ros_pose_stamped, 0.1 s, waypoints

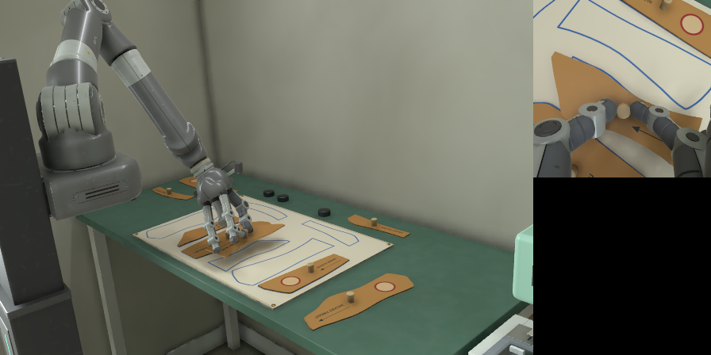R 443 -4 68, 27 -49 -83, -85 -53 4, 14, tips 0 -18 176, 30 110 169, 0 19 178, -30 107 169. Base. Camera -288 -1217 660, 53 79 -31, 81 -58 -8
pose: {position: {x: 0.4434, y: -0.0042, z: 0.0683}, orientation: {x: 0.840, y: -0.459, z: 0.244, w: 0.157}}
gripper: {position: 0.0136}
thumb: {thumb_x: 0.0000, thumb_y: -0.0182, thumb_z: 0.1756}
index: {index_x: 0.0303, index_y: 0.1095, index_z: 0.1692}
middle: {middle_x: 0.0000, middle_y: 0.0186, middle_z: 0.1783}
ring: {ring_x: -0.0303, ring_y: 0.1074, ring_z: 0.1695}
base: {forward: 0.0000, left: 0.0000, turn_left: 0.000}

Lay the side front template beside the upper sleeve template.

pose: {position: {x: 0.4423, y: -0.0103, z: 0.0545}, orientation: {x: 0.831, y: -0.474, z: 0.240, w: 0.164}}
gripper: {position: 0.0000}
thumb: {thumb_x: 0.0000, thumb_y: -0.0150, thumb_z: 0.1744}
index: {index_x: 0.0303, index_y: 0.1145, index_z: 0.1656}
middle: {middle_x: 0.0000, middle_y: 0.0128, middle_z: 0.1759}
ring: {ring_x: -0.0303, ring_y: 0.1071, ring_z: 0.1698}
base: {forward: 0.0000, left: 0.0000, turn_left: 0.001}
